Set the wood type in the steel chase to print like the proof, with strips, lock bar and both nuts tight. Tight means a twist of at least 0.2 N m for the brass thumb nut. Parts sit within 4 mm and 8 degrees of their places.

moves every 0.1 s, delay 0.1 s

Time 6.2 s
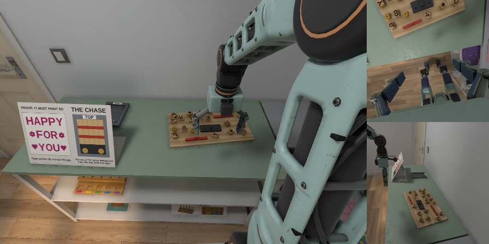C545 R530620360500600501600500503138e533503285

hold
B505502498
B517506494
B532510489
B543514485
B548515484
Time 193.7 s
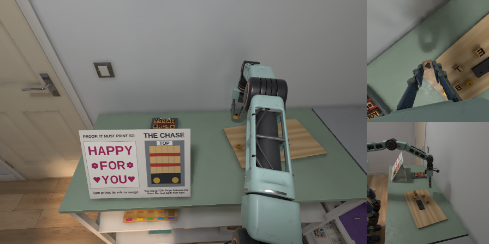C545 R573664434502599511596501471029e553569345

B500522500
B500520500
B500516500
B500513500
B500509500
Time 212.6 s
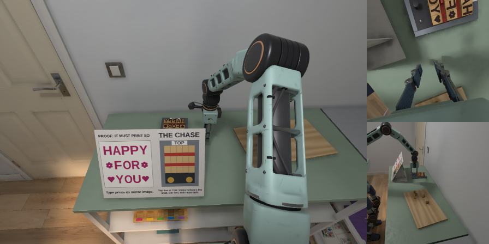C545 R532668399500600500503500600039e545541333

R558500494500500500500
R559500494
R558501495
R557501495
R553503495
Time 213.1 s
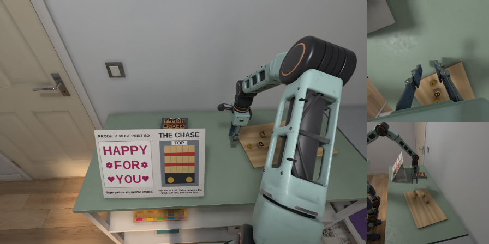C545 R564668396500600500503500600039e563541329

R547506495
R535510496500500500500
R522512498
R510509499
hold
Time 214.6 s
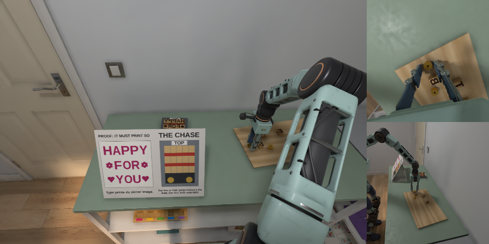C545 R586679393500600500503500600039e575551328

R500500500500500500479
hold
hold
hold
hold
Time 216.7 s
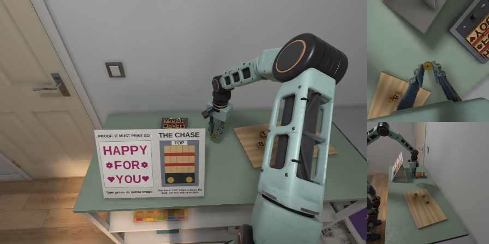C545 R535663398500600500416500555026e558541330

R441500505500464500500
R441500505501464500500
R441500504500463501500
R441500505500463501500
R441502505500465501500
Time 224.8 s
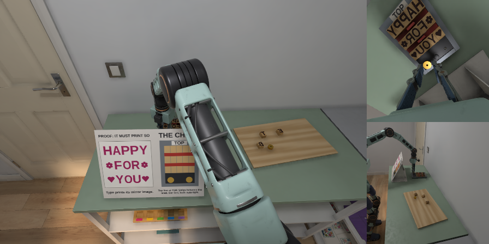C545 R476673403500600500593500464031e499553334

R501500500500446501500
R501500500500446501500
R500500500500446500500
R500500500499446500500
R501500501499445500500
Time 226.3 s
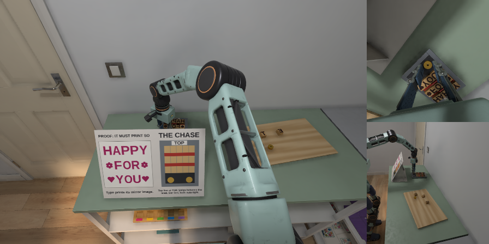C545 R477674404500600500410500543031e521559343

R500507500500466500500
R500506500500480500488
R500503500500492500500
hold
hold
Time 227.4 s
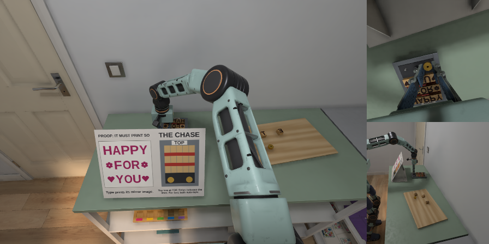C545 R476676404500600500400500500024e525563345

R501500500500541500500
R501500500500552499500
R501500499500557499500
R502500499500557499500
R502500499500558499500
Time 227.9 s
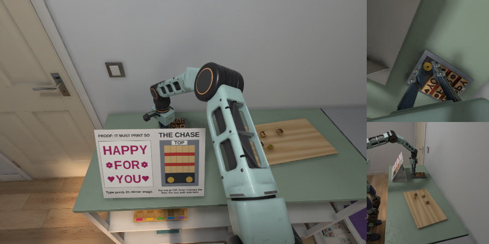C545 R477676404499600500437500578024e521560343

R501500499500557499500
R501500499500558498500
R501500499500558498500
R501500499500557499500
R501500499500557499500
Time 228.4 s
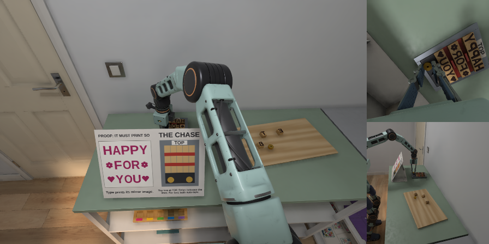C545 R477676404499600500539500592024e513557340

R501500499500557499500
R501500499500558499500
R500500499500557499500
R500500499500557499500
R500500499500558499500
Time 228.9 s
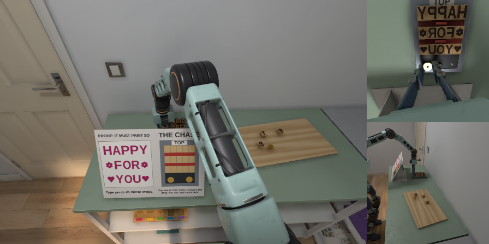C545 R476676403499600500599501511024e505555337

R500500500499559499500
R500500500499558499500
R500500500500557498500
R501500500500557498500
R501500501500557499500
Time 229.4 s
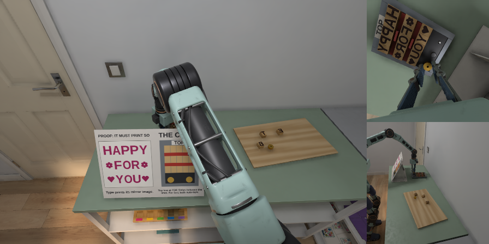C545 R476676404499600500557501418024e496556334

R501500501500558499500
R501500501500557498500
R501500501500558498500
R502500501500557499500
R502500501501559499500
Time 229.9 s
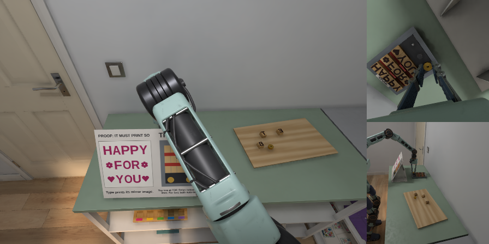C545 R476676404499600500454500411024e489559331

R502500501500556498500
R502499501500546498500
R502499501501532499500
R502499501501517499500
hold
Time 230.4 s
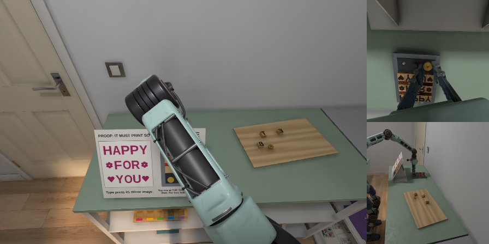C545 R476676404499600500404499473024e483561328

hold
hold
R500500500500500500500
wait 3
R500500500500499500514
R500500500500500500507
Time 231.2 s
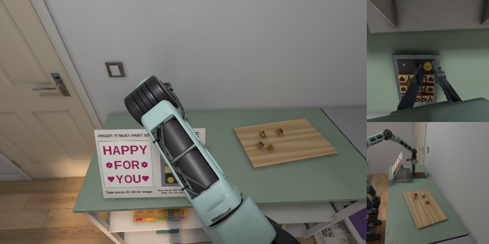C545 R476676404500600500403500475024e482562328

R500500500500500500500
hold
R500499500500496500500
R501495500500487500500
R501493500500474500500
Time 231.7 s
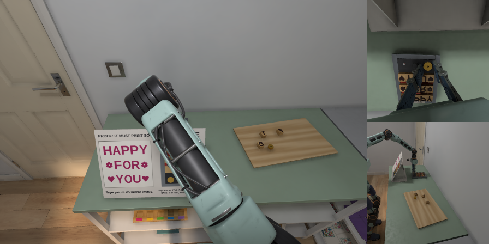C545 R476676404500600500404500471031e483562328

R500493500500458500500
R499495500500446500500
R499498499500443500500
R500499499499443500500
R500500499499442501500
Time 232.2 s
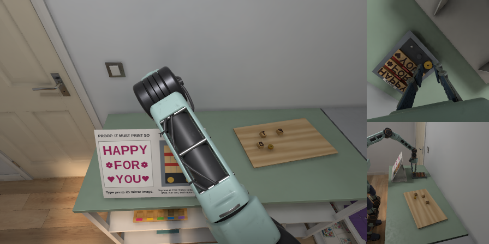C545 R476673404500600500461500408031e487557330

R499500499500442501500
R500500499500443501500
R500500499499441500500
R501500500499442500500
R500500499500443501500
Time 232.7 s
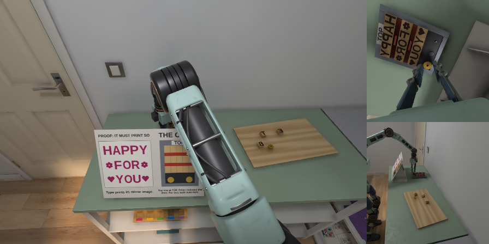C545 R476673403500600500564500423031e495554333

R501500499500441501500
R501499500499442501500
R501500500499441500500
R501500500500442500500
R500500500500442501500
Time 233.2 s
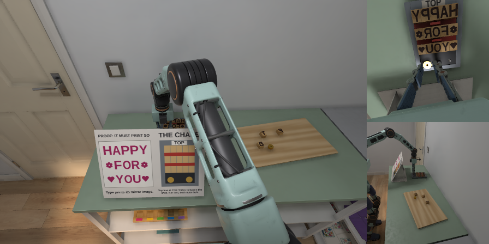C545 R476673403500600500599500511031e504554336

R500500500499442501500
R501501500499441500500
R500501501500442500500
R500503501500442501500
R501506501499447501500
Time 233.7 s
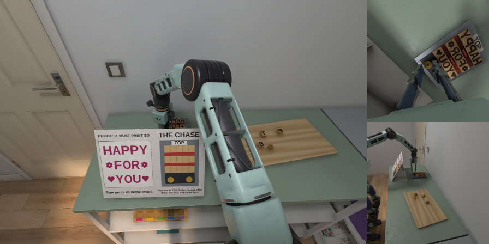C545 R477673404500600500527500596031e512555339

R500508501499461500500
R499506500500476500488
R500504500500489500500
hold
R500500499500500500500
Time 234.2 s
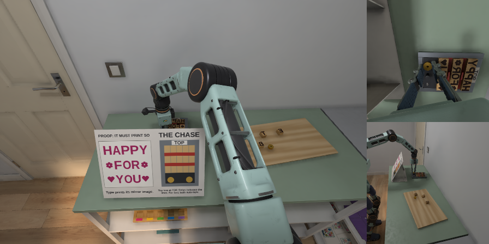C545 R477676404500600500475501597024e516559342

hold
hold
R501500499500512500500
R501500499500526500500
R501500499500541500500
R500500499500551499500
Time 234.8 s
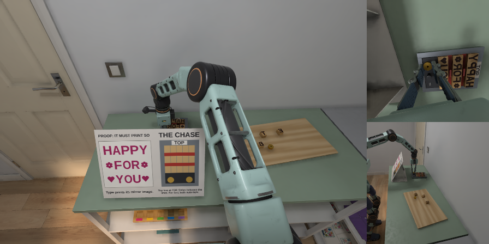C545 R477676404500600500493500600024e515558341

R500500499500556499500
R500500499500557499500
R500500499500557499500
R500500499500557499500
R500500499500557498500
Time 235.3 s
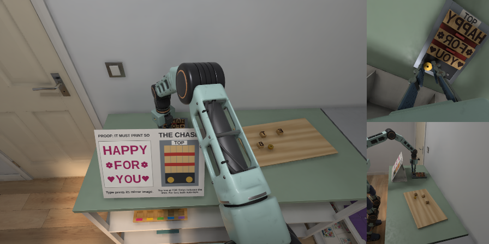C545 R477676403499600500581501558024e508556338

R500500500500558498500
R500500500500558499500
R500500500501558499500
R500500500500556499500
R501500501500556499500
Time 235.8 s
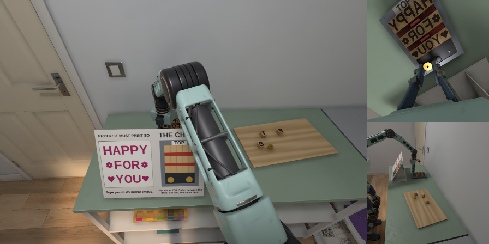C545 R476676403499600500590501456024e499555335

R501500501500557498500
R501500501500558498500
R501500501500558498500
R502500501500557499500
R502500501500557499500
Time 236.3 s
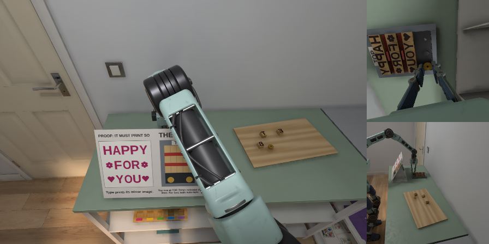C545 R476676404499600500505500400024e491558332

R502500501500557498500
R502500501500558498500
R502500501500555498500
R502500501501545499500
R502500501501532499500
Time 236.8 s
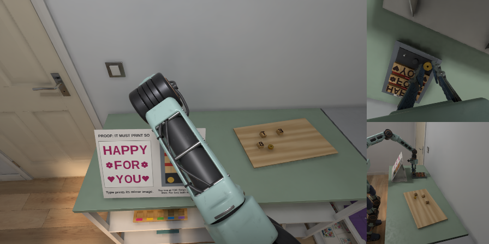C545 R476676404499600500415499447024e484561329

R502500501500518499500
R502500500500506499500
hold
hold
R502500500500499499515
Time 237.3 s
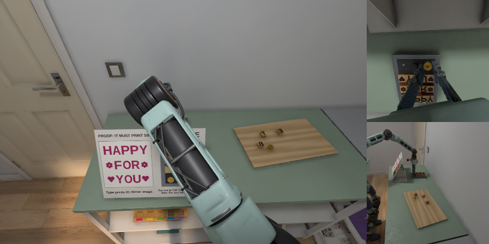C545 R476676404499600500403499476024e482562328

R502500500500499499507
hold
hold
R500500500500498500500
R500497500500490500500
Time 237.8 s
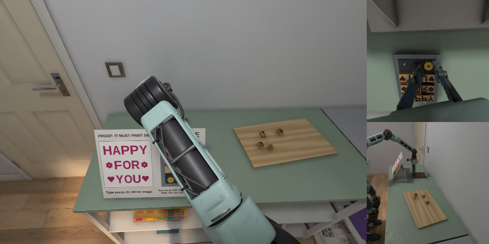C545 R476676404500600500403500475031e482562328

R500494500500479500500
R500492500500463500500
R499493500500449500500
R499497499499443501500
R499499499499442501500
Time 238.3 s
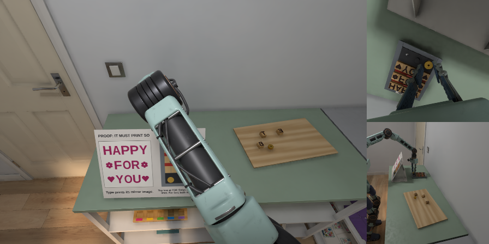C545 R476673404500600501429501430031e485558329

R500500499500441501500
R500500499500442500500
R500500499500442500500
R499500499499442501500
R500500499499442501500
